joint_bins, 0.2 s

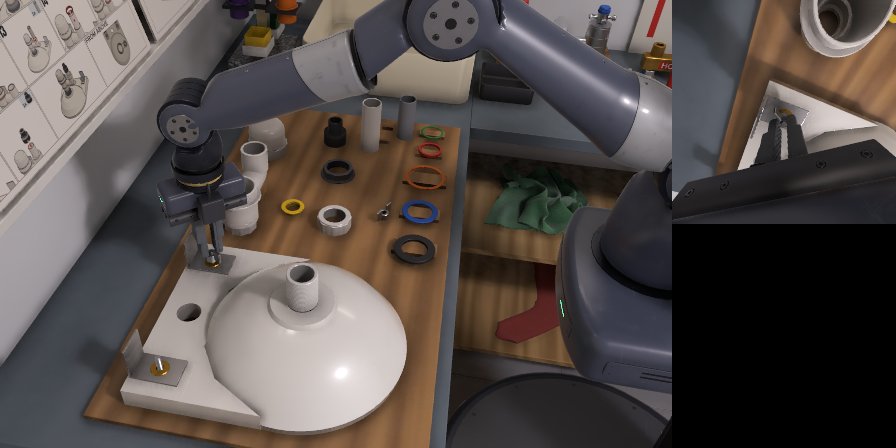R joints -7 67 45 0 68 57, 680 77 836, 0 -1 -100, -76 -64 0, 11. Torso joints 490. Base. Camera 364 744 1494, 14 -75 -65, -98 -21 2

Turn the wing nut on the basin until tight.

128 128 128 129 127 206 24 128 128 128 128
